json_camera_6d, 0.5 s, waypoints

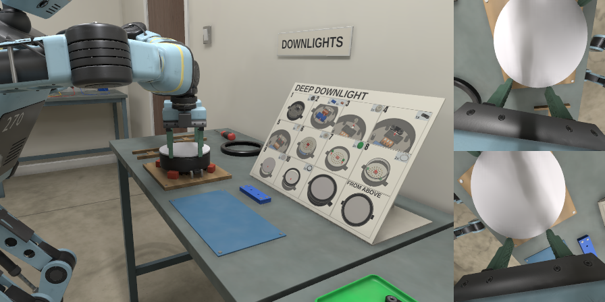R -112 5 886, 0 96 26, 99 -4 15, 67. L -134 -37 1027, 0 96 29, -99 4 -15, 66. Base. Camera 335, 1 -96 -28
{"right": {"position": [-0.112, 0.005, 0.886], "rotation": [-0.156, -0.260, 0.953, 0.988, -0.039, 0.151], "gripper": 0.067}, "left": {"position": [-0.134, -0.037, 1.027], "rotation": [0.151, 0.289, -0.945, -0.989, 0.041, -0.145], "gripper": 0.066}, "base": [0.000, 0.000, 0.000]}

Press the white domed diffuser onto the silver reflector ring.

{"right": {"position": [-0.113, 0.006, 0.890], "rotation": [-0.165, -0.276, 0.947, 0.986, -0.044, 0.159], "gripper": 0.090}, "left": {"position": [-0.134, -0.032, 1.023], "rotation": [0.151, 0.273, -0.950, -0.989, 0.039, -0.146], "gripper": 0.088}, "base": [0.000, 0.000, 0.000]}
